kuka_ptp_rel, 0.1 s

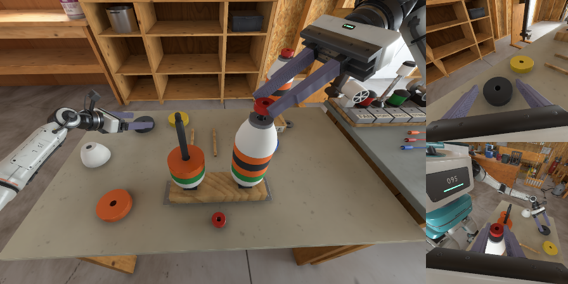R joints 71 40 -37 92 -54 99 -48, 407 -97 324, -30 78 -56, 93 36 0, 37. L joints 43 42 -33 66 -97 45 -39, 705 311 43, 70 -44 -56, -53 -85 0, 108. Torso joints 280. Base. Head 0 46. Camera 150 0 490, 69 0 -72, 0 -100 0

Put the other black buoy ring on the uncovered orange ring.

R: PTP_REL {A1 -0.38, A2 0.14, A3 -0.02, A4 0.23, A5 -0.11, A6 -0.17, A7 -0.24}
R: GRIP(24.1)
L: PTP_REL {A1 -0.06, A2 -0.69, A3 -0.09, A4 -1.08, A5 0.24, A6 -0.48, A7 -1.01}
